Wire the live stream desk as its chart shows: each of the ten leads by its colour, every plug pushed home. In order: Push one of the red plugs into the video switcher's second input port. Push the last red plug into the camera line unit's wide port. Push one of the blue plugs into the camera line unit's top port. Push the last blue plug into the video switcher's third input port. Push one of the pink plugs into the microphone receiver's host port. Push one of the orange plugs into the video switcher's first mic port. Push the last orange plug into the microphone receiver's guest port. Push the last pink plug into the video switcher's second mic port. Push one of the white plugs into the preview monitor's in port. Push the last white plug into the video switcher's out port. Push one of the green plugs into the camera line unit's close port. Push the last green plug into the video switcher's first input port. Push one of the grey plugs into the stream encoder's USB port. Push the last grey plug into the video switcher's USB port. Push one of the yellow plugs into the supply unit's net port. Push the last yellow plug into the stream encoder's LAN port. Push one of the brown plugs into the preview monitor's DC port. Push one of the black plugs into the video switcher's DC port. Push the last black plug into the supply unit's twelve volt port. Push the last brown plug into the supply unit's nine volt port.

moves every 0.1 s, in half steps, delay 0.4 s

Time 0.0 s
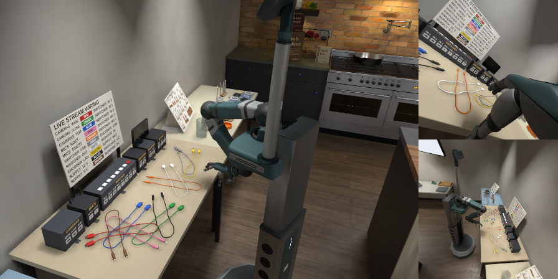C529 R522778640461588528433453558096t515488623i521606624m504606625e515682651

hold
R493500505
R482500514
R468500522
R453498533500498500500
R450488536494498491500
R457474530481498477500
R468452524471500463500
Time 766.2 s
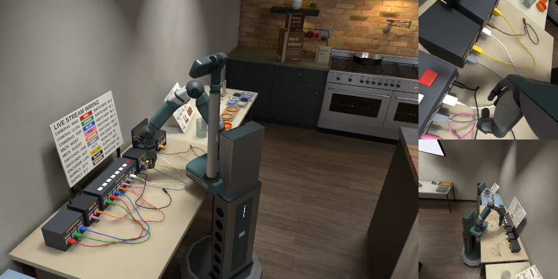C529 R429780656470584454556554562010t517529606i518566608m506544574e494659663

R524534487513504481500
R510520498505500493500
hold
hold
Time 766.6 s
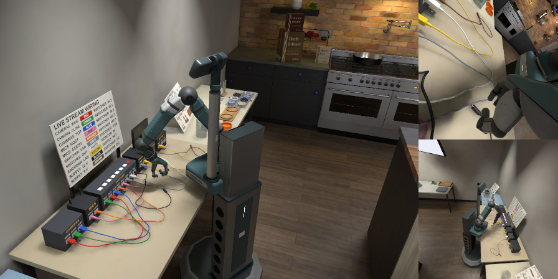C529 R450785642503597476582511556010t517529606i518566608m506544574e485665652

hold
hold
R505524493500496500500t500497500i500502500
R512550486500494500500
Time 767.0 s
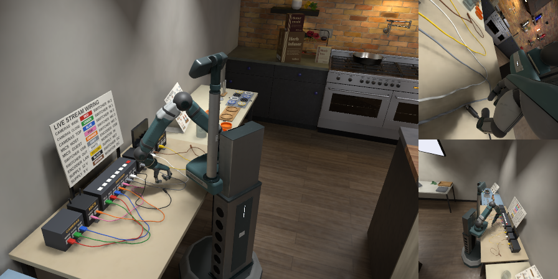C529 R453790641511598482584500555010t517529606i518566608m506544574e480670648

R512564486500494500500t500497500
R508566490500494500500
R504550497
R500528502500500500500
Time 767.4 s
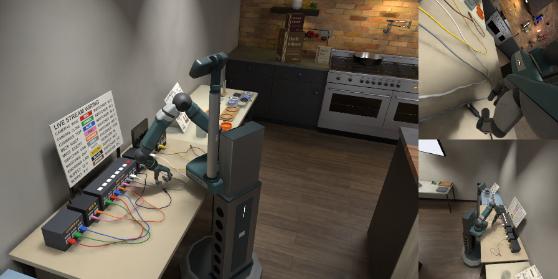C529 R454793640512598482583500556012t517528606i518566608m506544574e479671648

R499510504
hold
hold
R500502500i499501500
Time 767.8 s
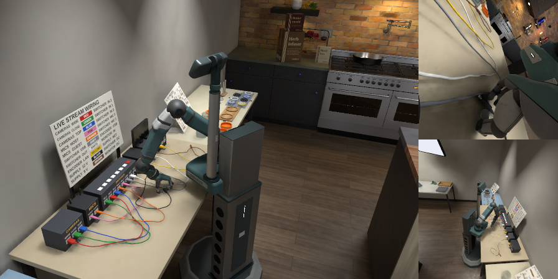C529 R456806638513598483581500559015t517526606i517568608m506544574e473678643

Rt500505500i500496500
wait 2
Ri500496501
Rt500502500i500496501
Ri500496501
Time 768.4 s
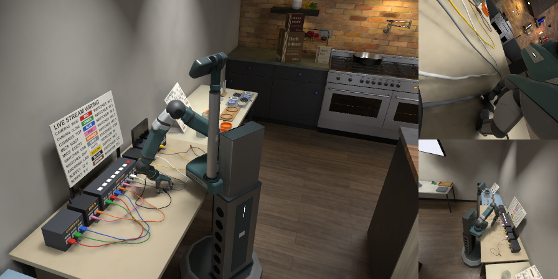C529 R455806638513598483581500558014t517527606i517567607m506544574e472679643

Rt500502500i500495500
Rt500503500i500495500
hold
Rt500503500i500495500
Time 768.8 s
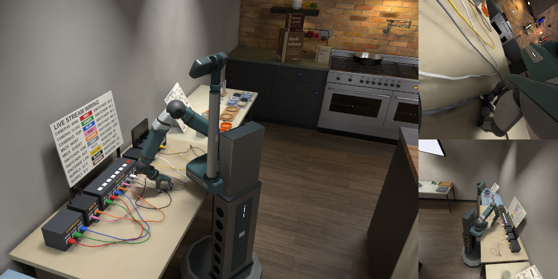C529 R456806638513598483581500558006t517532606i518562608m506544574e472679643

Rt501501499i501497499
Rt501507496i501492496m500500497
Rt502513492i503487492
Rt502514492i503486492m500500497
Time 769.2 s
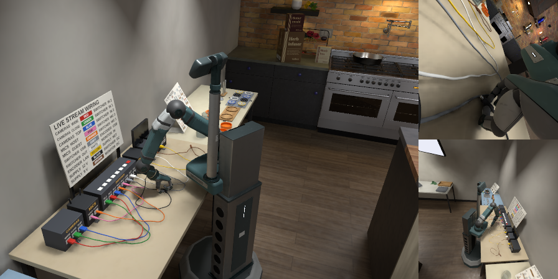C529 R456806638513598483581500558003t517534607i518559608m506544574e472679643

Rm500500497
Rm500500497
Rm500500497
Rm500500497
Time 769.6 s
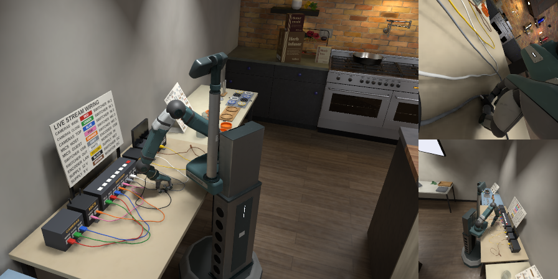C529 R456806638513598483581500558000t518536605i518558607m506544572e472679643

hold
Rt502513493i503486492m500500497
R498500500
R498488500m500500497
R502472500
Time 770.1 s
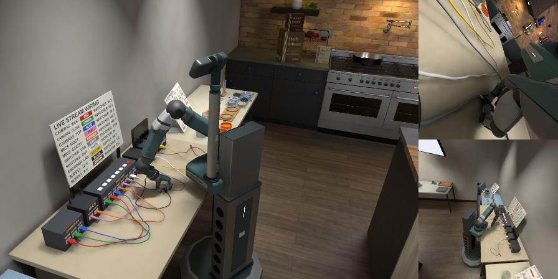C529 R456806638513598483581500558000t518536605i518558607m506544567e472679643

R517452495500496500500t501511494i503487493m500501498
R536444485498490500500t501507497i502491496m500501498
R556474475500484500500t500505498i501493497
R567512469500478500500t501507497i502492496
R564536470500478500500t501509496i502490495
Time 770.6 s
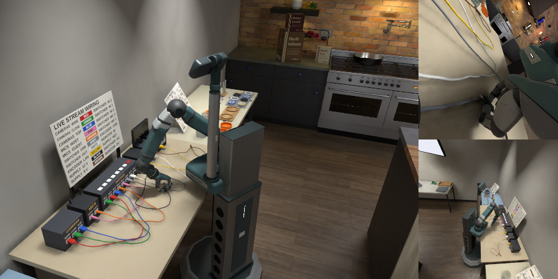C529 R456803638513598483581500558000t518536605i518558607m506544564e474677644

R554540476500480500500t501510495i502489494
R540534484500484498500t501512494i502488493
R523526492500490498500t501513493i502487492m500500501
R510514498
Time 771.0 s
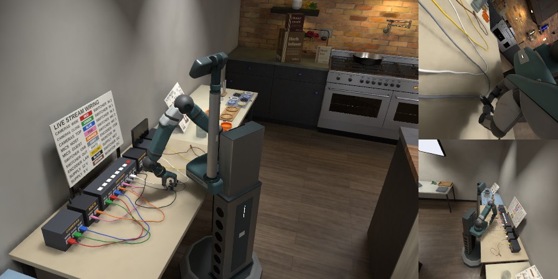C529 R467798633514598484574501567001t518535606i518558608m506545562e483671640

Rt501508496i500491495m500501500
hold
Rt502510495i499490494
Rt502512494i501488493m500499500
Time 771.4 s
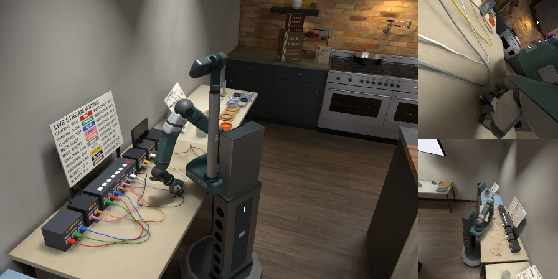C529 R476806629516598486565500576000t518536606i520557608m506545562e483673633

R500502500i502489494m500499500
Rt501505498i501495498
Rt500499500i498500500m500501500
Rt500497500i498503500
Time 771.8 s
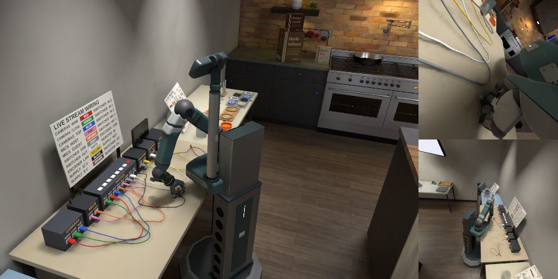C529 R476806629516598486565500576001t517535606i519557608m506546562e483674632

Rt500495500i499505500
Rt499487500i498515500m500499504
Rt498487500i497516500m500499506
Rt499493501i497515500m500497508
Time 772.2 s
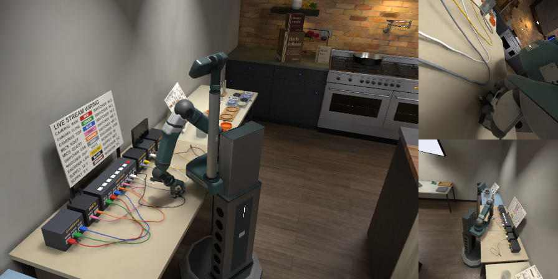C529 R476806629516598486565500576001t518535606i520557608m506545562e483674632

Ri497510500m500499508
hold
Ri499502500
Ri499503500m500500502
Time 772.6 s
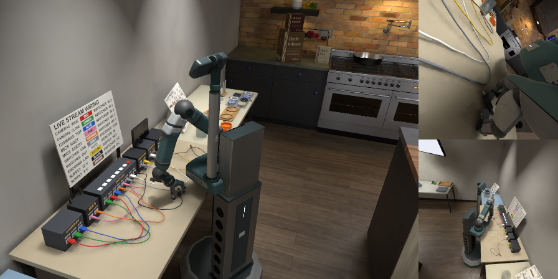C529 R476806629516598486565500576018t517524606i518568607m506545565e483674632

Rt501507498i501495499m500500499
Rt501512496i501488497m500500497
Rt501515495i502484496
Rt501511496i502488497m500500497
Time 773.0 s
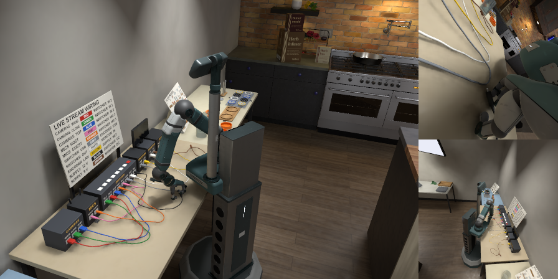C529 R476806629516598486565500576023t516522607i516577607m506544573e483674632

Rt499491503i499503503m500500503
Rt499486504i498508504m500499503
Rt499485504i498509504
R499490494496498503500t500494501i500503501m500500502
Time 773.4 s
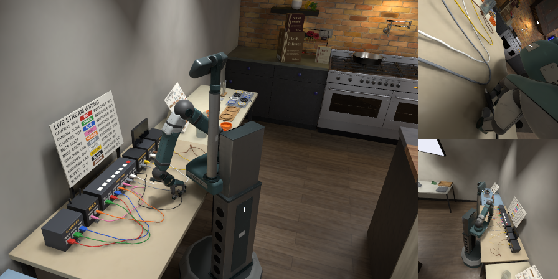C529 R476806629516598486565500576008t517532604i518568604m506544571e483674632

R495480487493496507500t500499500i500501501
R480462469487494519500
R465446452481492528500
R482438459489492516500
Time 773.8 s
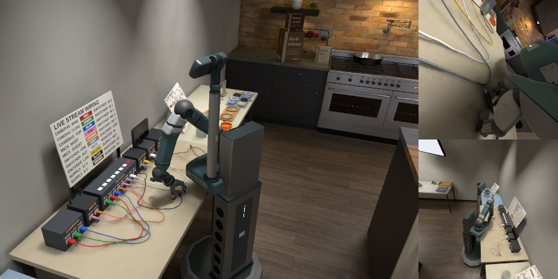C529 R476806629516598486565500576018t517524606i517570607m506543573e483674632

R514438477502490498500
R533456500513490481500
R540478517518494476500
R528494517515498481500
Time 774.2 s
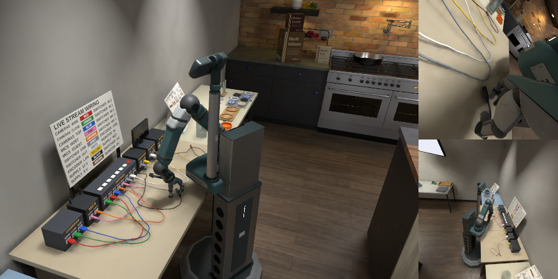C529 R471798622504597478561515578020t517523606i517571608m506543575e492666636

hold
hold
hold
hold
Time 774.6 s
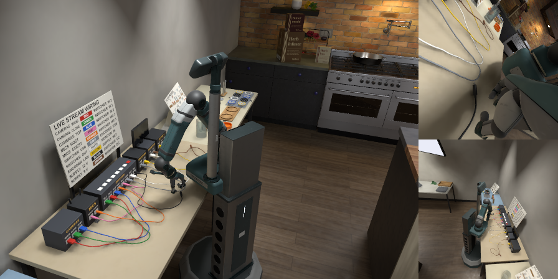C529 R477789621514598485557505582020t517523606i517571608m506543575e497663636

hold
hold
hold
hold
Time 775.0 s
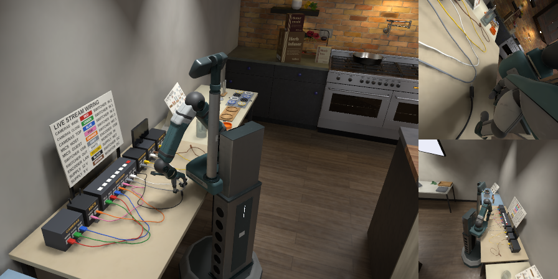C529 R479789622517598488557500582020t517523606i517571608m506543575e496664635

hold
hold
hold
hold
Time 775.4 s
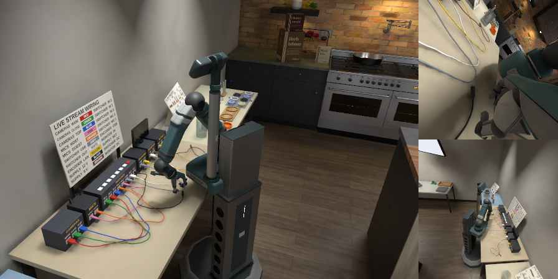C529 R479789622517598488557500582020t517523606i517571608m506543575e496664635

hold
hold
R500500502493490493500t500503500i500497500
R498500502483476485500t500504499i500496498m500500499
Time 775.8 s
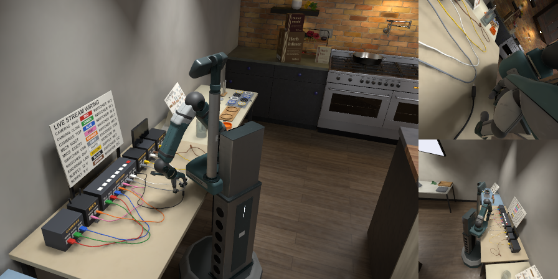C529 R479789622517598488557500582020t517523606i517571608m506543575e496664635

R495500505471460475500t500503500i500497500
R495500505462450469500t501504499i501495498m500500498
R495500505457444467500t501500501i500500501m500500501
R494502503455442466500t500502499i500497499m500500499
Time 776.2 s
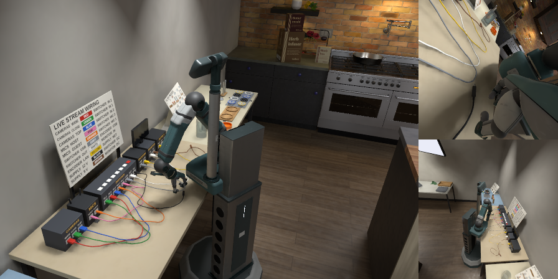C529 R479789622520597486554501584019t517523606i517571608m506543575e496664635

R494504501453440466500t500499501i500502501m500500501
R494504501453438468500
R496502501451438468500
R498502500451436468500t500499500
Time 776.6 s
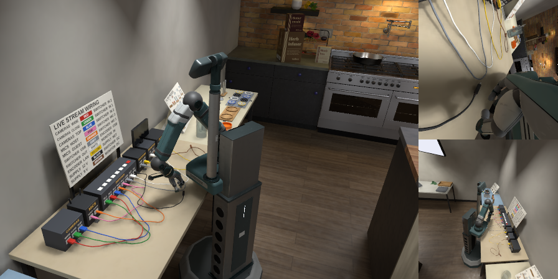C529 R479788622547584473524517596012t517527606i518566607m506543573e493665637

R498504498451436468500
R497504496451434468500
R499504496449432469500
R501502496449428469500
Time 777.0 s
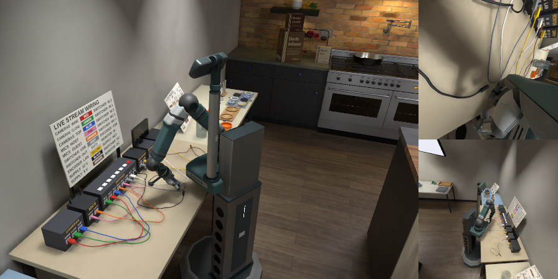C529 R479788623577559477489548587014t517527607i518568607m506543574e487668638

R501502496449428467500
R501502496451426466500
R503502495451424464500
R506500497451424464500
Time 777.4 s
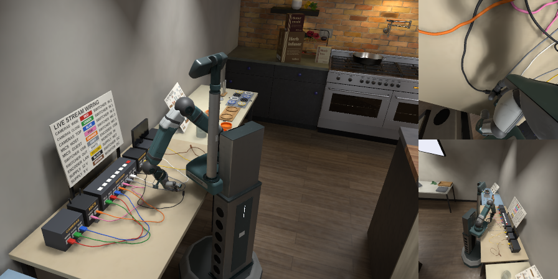C529 R479788623594534503469580552014t517526606i518568607m506543574e483672635

R507498497453424464500
R508498499452422462500
R508498499452422460500
R510498500454424460500
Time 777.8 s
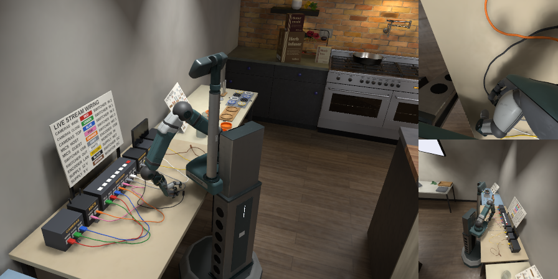C529 R479788623587519546477597501014t517526606i518568607m506543574e481676631

R511496502456424459500
R509496502455424457500
R509496504457426455500
R507494507457426455500
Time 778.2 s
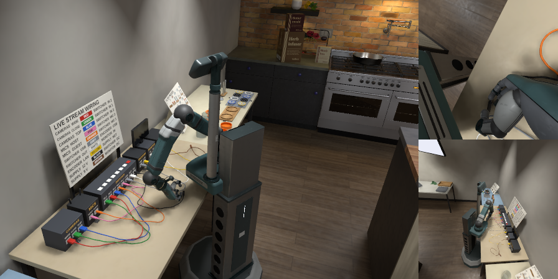C529 R480788624554523581516592464014t517526606i518568608m506543574e483677626

R505494507457428455500
R505496507457430453500
R503496507459432453500
R504496509459436455500
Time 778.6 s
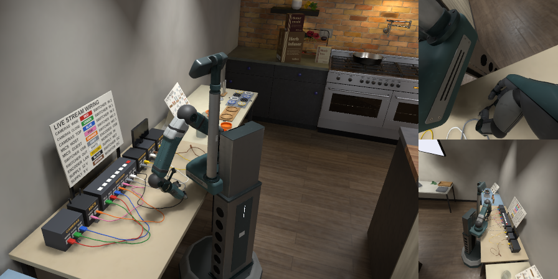C529 R480788624514541590565565460014t517526606i518568608m506543574e488676623

R501502508461442456500
R501508508466452462500
R501516504477468476500
R500518502488484488500
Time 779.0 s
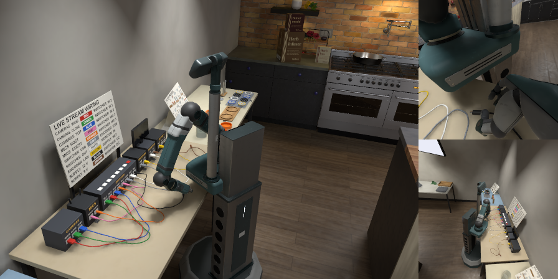C529 R480788625490569572596527488014t517526606i518568608m506543574e492672624

R500512500
hold
R502500500500500500500
hold
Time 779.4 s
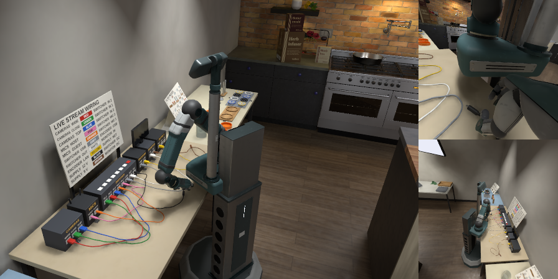C529 R481790626489587548598502519014t517526606i518568607m506543574e493671625

R500504502
R501522516504508501500
R502540530509516502500
R501554536511520502500
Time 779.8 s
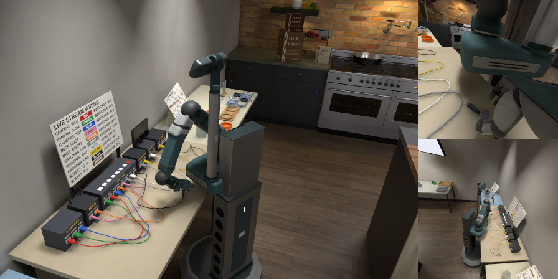C529 R481792626490588547598500522014t517526606i518568608m506543574e492672625

R503560536509520502500
R502546524504512501500
R502526512502506502500
R501512504
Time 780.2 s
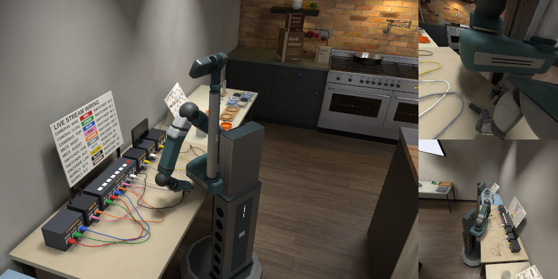C529 R481796629492586550599500516014t517526606i518568608m506543574e488675624

hold
hold
Ri499500501
Rt500505501i500496501
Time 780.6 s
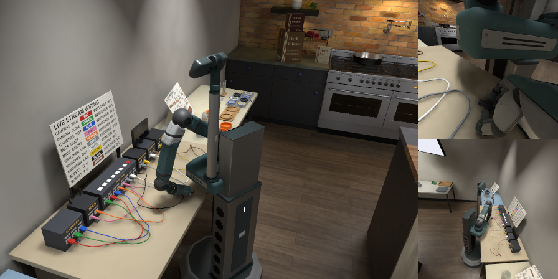C529 R482806635496584555600501506014t517526606i518568608m506543574e481682623

Rt500505500
Ri500495500
Ri500495500
Ri500495500
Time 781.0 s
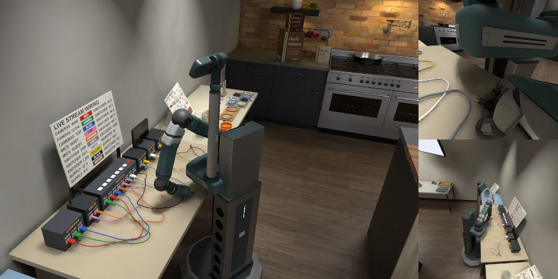C529 R482806635496584555600501506014t517526606i518568607m506543574e481682623

Rt500501500
Rt500496500i501496500
Ri500496500
Ri500496501
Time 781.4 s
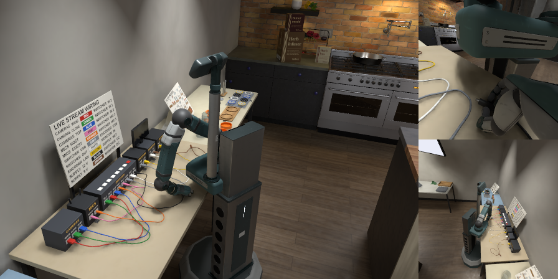C529 R482806635496584555600501506007t518531606i518563607m506543574e481682623

Ri500496501
Ri500496501
Ri500496500
Rt499500500i500499500
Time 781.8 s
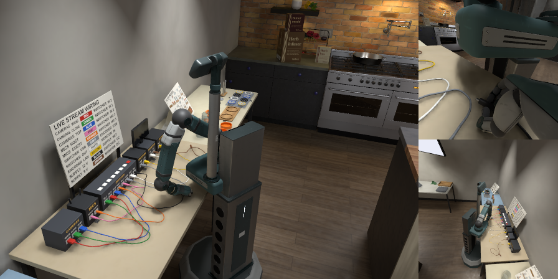C529 R482806635496584554600501506006t518529606i519558607m507543574e481682623

Rt500507498i501495497m500500498
Rt501512496i502491494m500500497
Rt501515494i503488492m500500497
Rm500500497
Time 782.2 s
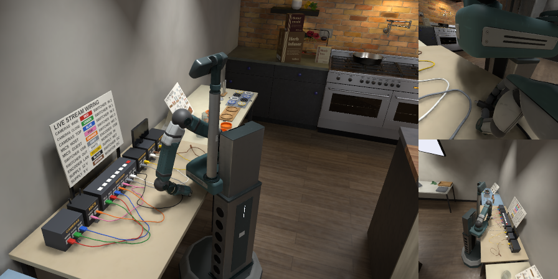C529 R482806635496584555600501506006t518528606i519554608m507543574e481682623

Rt501513494i503486492m500500497
Ri503485491m500500497
R502502500m500500497
hold
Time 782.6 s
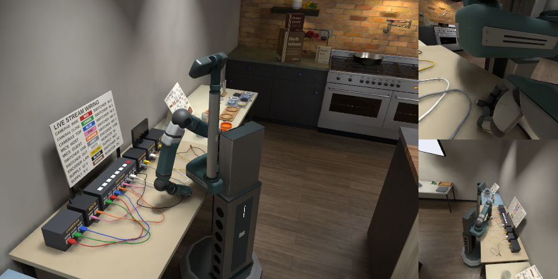C529 R482806635496584554600501505002t518532606i519554607m507543572e481682623

Rm500500497
R502498500
R502486500m500500497
R500470502t500511493i503484489
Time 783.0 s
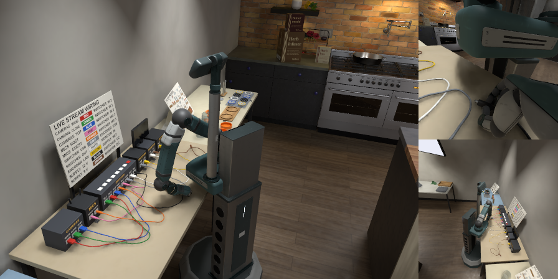C529 R481806635496584555600501505001t518533607i519555608m507543568e481682623

R497450505501506504500t500506496i502488492m500501498
R490440512506516509500t500503497i502491494m500501498
R480444526512536520500
R469452540518558531500t500505496i501489493m500501499
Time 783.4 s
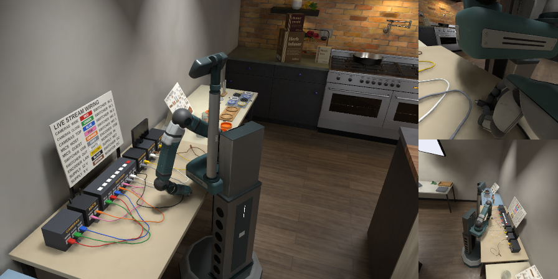C529 R482805635496584555600501506001t518533607i519555609m507544565e482681623

R460458548523572536500t500506495i500487491
R459460552527578536500t500508495i500486491
R457466555527582534500t500509494i503485490
R458474559527584534500t501511493i504484488
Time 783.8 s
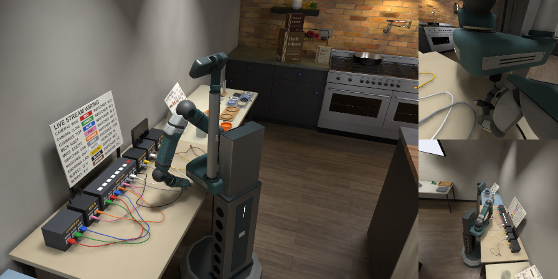C529 R479793638497581558599509492002t518533607i521555609m507544563e486672631

R457480563528588531500
R458484567529590527500
R458486567527590525500i504484489
R460488569527590523500
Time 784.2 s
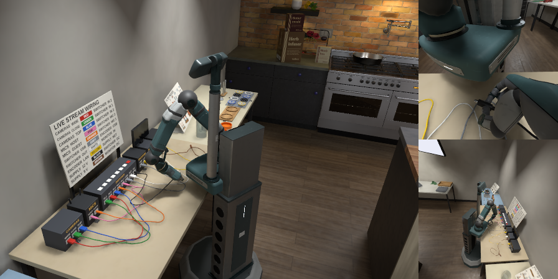C529 R471785650515570569574539445002t518533607i519555609m507545562e487666647

R465490572526590522500
R465490576526592520500
R465490576526592518500
R470492577524590518500
